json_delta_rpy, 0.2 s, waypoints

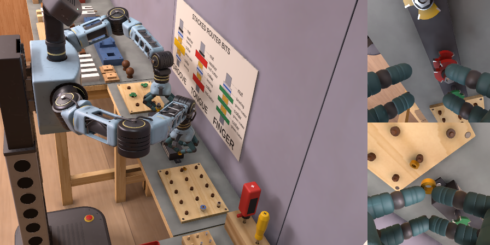R 460 -231 92, 10 14 -99, -81 59 0, 5, tips 19 -11 109, 19 11 109, -19 6 108, -19 -6 108. L 437 -4 123, -3 -13 -99, 95 -31 1, 31, tips 19 23 109, 19 -24 109, -19 -23 109, -19 23 109. Base. Camera 6 -1347 1044, 31 76 -57, 94 -32 9

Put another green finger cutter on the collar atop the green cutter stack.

{"right": {"position": {"x": 11.7, "y": 65.4, "z": 20.5}, "rotation": {"roll": 0.4, "pitch": -0.3, "yaw": -9.2}, "grip": 0.00, "thumb": {"thumb_x": 0.0, "thumb_y": 3.2, "thumb_z": -1.8}, "index": {"index_x": 0.0, "index_y": -5.8, "index_z": -4.9}, "middle": {"middle_x": 0.0, "middle_y": -3.8, "middle_z": -3.0}, "ring": {"ring_x": 0.0, "ring_y": 3.8, "ring_z": -3.0}}, "left": {"position": {"x": -10.7, "y": 77.6, "z": -4.2}, "rotation": {"roll": 0.1, "pitch": 0.8, "yaw": 8.0}, "thumb": {"thumb_x": 0.0, "thumb_y": 0.0, "thumb_z": 0.1}, "index": {"index_x": 0.0, "index_y": -0.1, "index_z": -0.1}, "middle": {"middle_x": 0.0, "middle_y": 0.4, "middle_z": -0.4}, "ring": {"ring_x": 0.0, "ring_y": -0.4, "ring_z": -0.3}}}
